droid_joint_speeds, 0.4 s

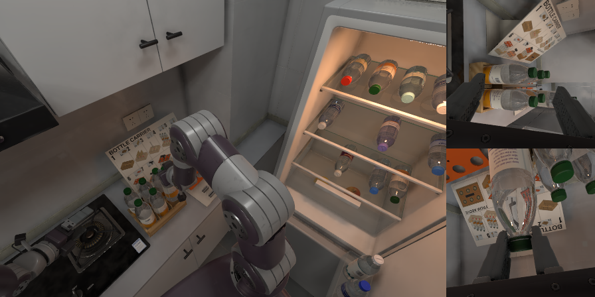R joints -4 15 48 100 0 -36 1, 549 -151 1114, 79 6 -60, -7 100 1, 31. L joints 21 35 46 82 -77 -60 -97, 539 169 1079, 61 -67 -43, -5 -58 82, 94. Torso joints 883. Base. Head -36 46. Camera 9 -47 1760, 56 -41 -72, -59 -81 0

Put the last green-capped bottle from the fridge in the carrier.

[-0.02, 0.38, 0.04, -0.30, 0.02, -0.09, -0.01, 1.00, 0.00, 0.00, 0.00, 0.00, 0.00, 0.00, 0.00, 0.00, 0.000, 0.000, 0.000, 0.000, 0.00, 0.00]
